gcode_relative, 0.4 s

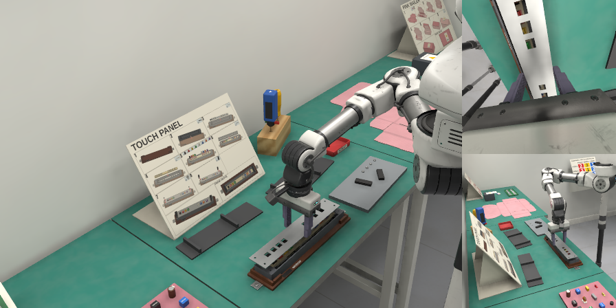R 562 66 64, 0 1 -100, 100 0 0, 55. Base. Camera -48 893 919, 61 -60 -52, -73 -69 -6

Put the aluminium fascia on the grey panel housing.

G91 G1 X-9.8 Y-4.3 Z-0.2 A0.0 B0.0 C0.0 S45.3
